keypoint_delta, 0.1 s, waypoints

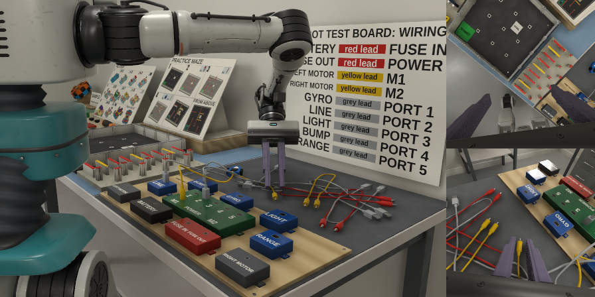R 122 327 931, -3 74 -67, -100 0 4, 21. L -353 33 1164, 0 100 0, 100 0 -4, 128. Base. Camera 364, 0 25 97, 100 0 0

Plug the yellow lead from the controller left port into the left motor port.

R500518500500500501500500500 L499501500 B500500500
